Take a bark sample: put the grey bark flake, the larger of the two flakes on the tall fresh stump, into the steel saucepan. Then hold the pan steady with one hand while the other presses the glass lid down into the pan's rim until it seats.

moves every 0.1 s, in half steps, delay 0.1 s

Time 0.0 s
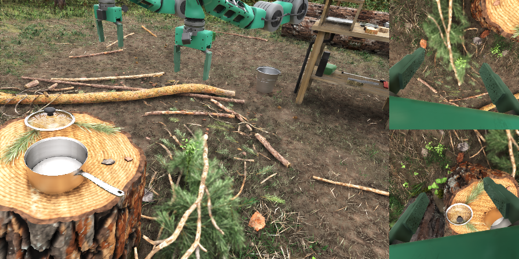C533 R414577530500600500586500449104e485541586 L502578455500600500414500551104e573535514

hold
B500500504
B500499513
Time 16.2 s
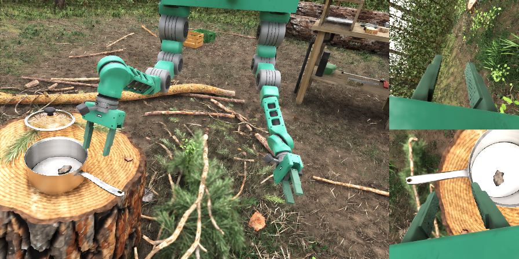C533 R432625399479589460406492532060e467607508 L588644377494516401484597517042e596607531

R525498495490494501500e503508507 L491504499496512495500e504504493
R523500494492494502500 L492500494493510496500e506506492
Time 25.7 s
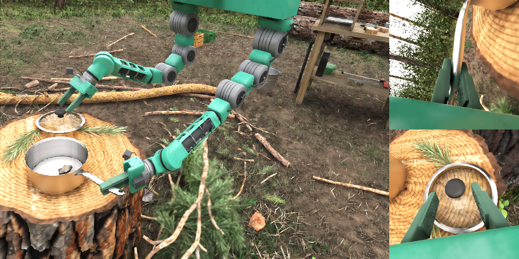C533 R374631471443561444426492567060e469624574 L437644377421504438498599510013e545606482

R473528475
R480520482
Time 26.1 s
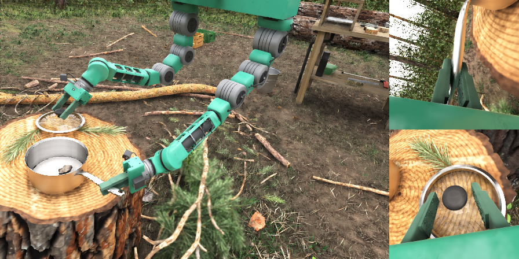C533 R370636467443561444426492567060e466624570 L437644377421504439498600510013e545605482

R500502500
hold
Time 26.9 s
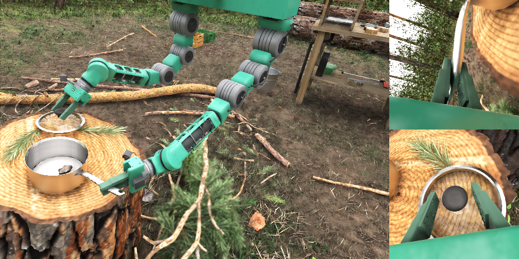C533 R370636467443561445426491567060e466623570 L437644377421504439498600510013e545605482

hold
hold
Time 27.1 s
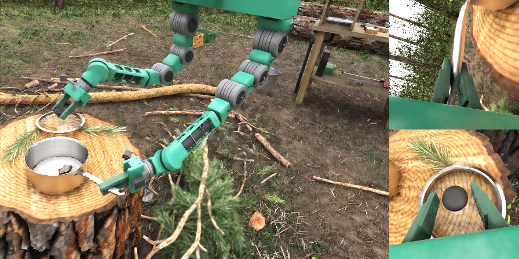C533 R370636467443561445426491567055e466623570 L437644377421504439498600510013e545605482

hold
hold
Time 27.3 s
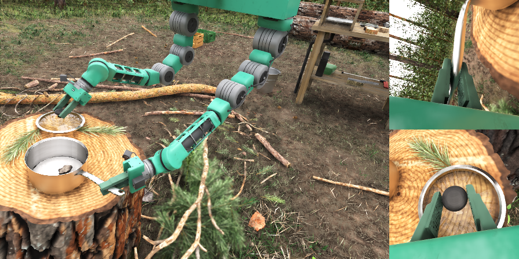C533 R370636467443561445426491567041e466623570 L437644377421504439498600510013e545605482

hold
hold
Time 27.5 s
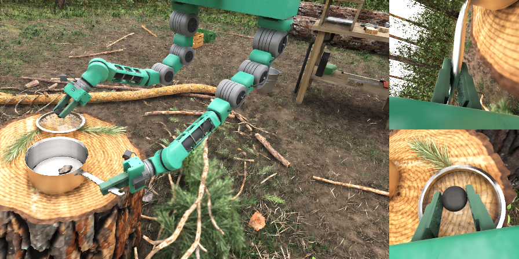C533 R370636467443561445426491567040e466623570 L437644377421504439498600510013e545605482

hold
hold
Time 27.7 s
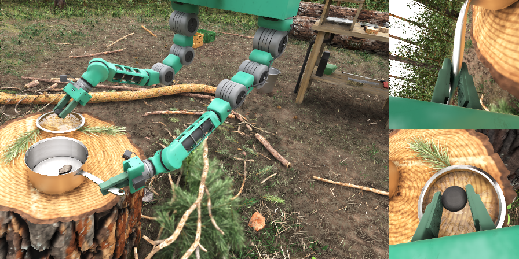C533 R370636467443561445426491567040e466623570 L437644377421504439498600510013e545605482

R501486498
R506462499
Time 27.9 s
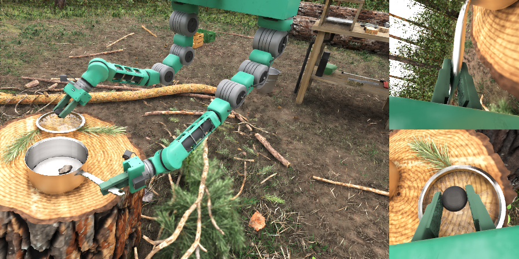C533 R370636467443561445426491567040e466623570 L437644377421504439498600510013e545605482

R513430494
R518406490
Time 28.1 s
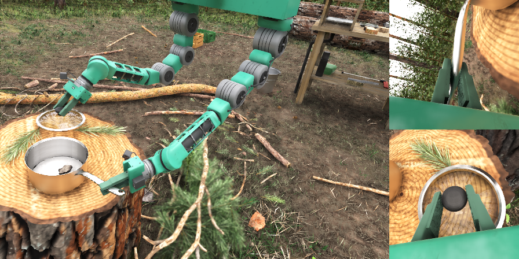C533 R371632467443561445426492567040e466623570 L437644377421504438498600510013e545605482

R526402474500498500500
R534408453502496501500
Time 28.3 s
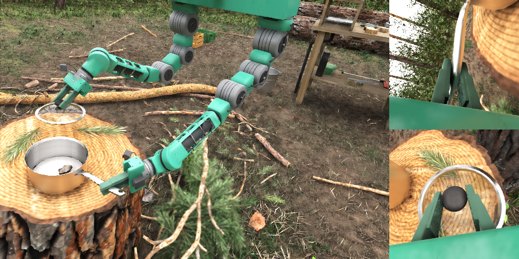C533 R373622466443561445426491567040e465621568 L437644377421504438498600510013e545606482

R540432428503492502500
R543460406502488504500
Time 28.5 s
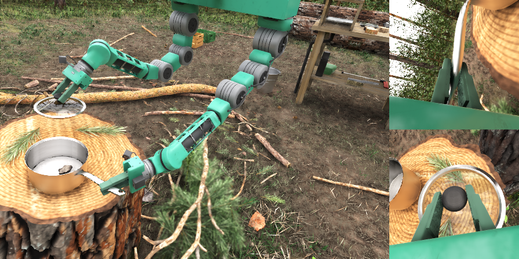C533 R376614460444561445425491566040e464617564 L437644377421504438498600510013e545606482

R545490395502486504500
R544504390504486505500
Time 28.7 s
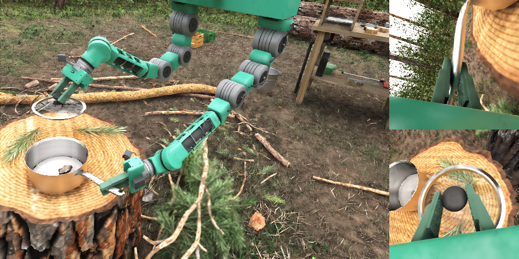C533 R381611450446561443422489562040e463613559 L437644377421504439498600510013e545606482

R544510390505486503500
R542512389505484503500
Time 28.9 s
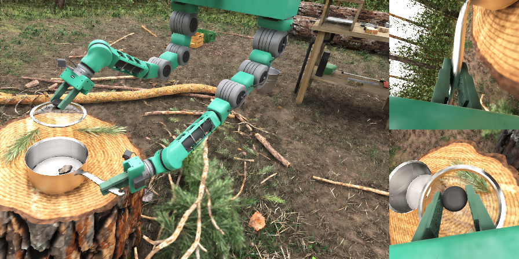C533 R385612440447562442420487558040e463610553 L437644377421504439498600510013e545605482

R543512387505484503500
R544514390502486504500
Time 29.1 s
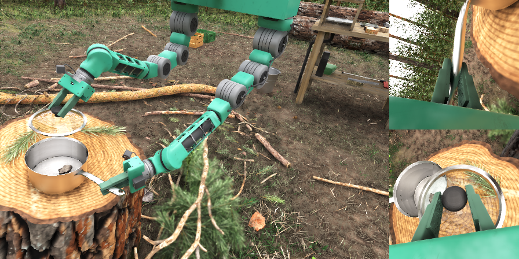C533 R390614428450563440417485553040e463606547 L437644377421504439498600510013e545606482

R544512390502486504500
R542514393505486503500
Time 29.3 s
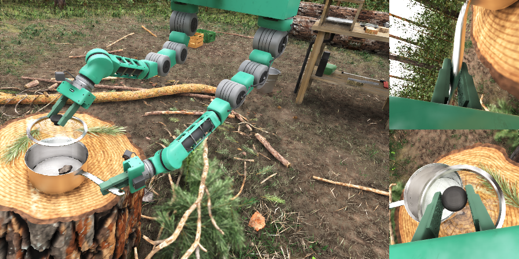C533 R394615417452563438415483549040e463601541 L437644377421504439498600510013e545605482

R537508404505486503500
R528506425503490502500
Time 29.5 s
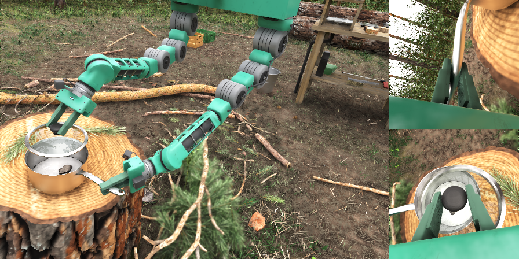C533 R398617407454564438413481545040e463594534 L437644377421504439498599510013e545606482

R518504454502494501500
R508502481
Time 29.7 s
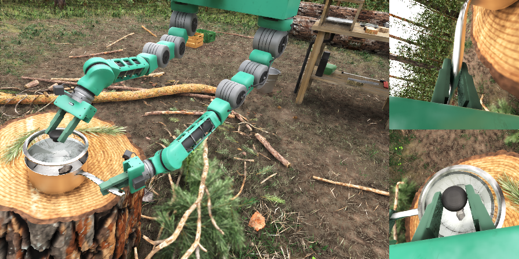C533 R400617401456564437412480542040e463586529 L437644377421504439498600510013e545605482

hold
hold
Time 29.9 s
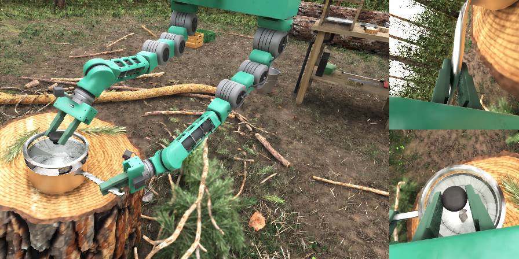C533 R402617399456564437411480541040e463583527 L437644377421504439498600510013e544605482

hold
hold
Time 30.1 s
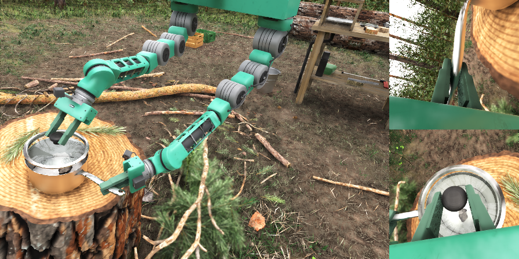C533 R402618399456564437411480541040e463583527 L437644377421504438498600510013e545606482

hold
R498498499
L496500499
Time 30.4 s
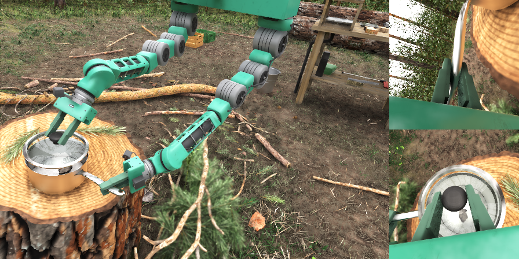C533 R401617399456564437411480541040e463583527 L437644377421504439498600510013e545606482

hold
hold
hold
